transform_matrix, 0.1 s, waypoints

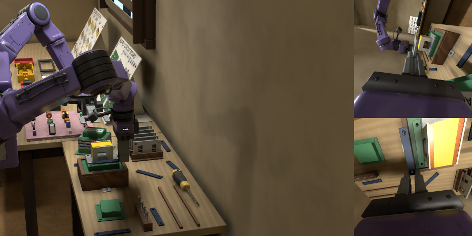R 439 -49 873, 0 -1 -100, 3 100 -1, 15. L 383 173 928, -1 -100 0, 0 0 -100, 5. Base. Camera 120 -1618 1591, 28 90 -35, 96 -29 2
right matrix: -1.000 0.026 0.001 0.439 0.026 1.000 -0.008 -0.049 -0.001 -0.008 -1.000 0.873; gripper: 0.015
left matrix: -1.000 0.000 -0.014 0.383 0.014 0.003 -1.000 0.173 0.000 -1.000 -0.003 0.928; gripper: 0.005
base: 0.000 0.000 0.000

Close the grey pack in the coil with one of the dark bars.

right matrix: -1.000 0.014 0.003 0.445 0.014 1.000 -0.001 -0.026 -0.003 -0.001 -1.000 0.864; gripper: 0.000
left matrix: -1.000 -0.001 -0.014 0.383 0.014 0.016 -1.000 0.173 0.001 -1.000 -0.016 0.929; gripper: 0.000
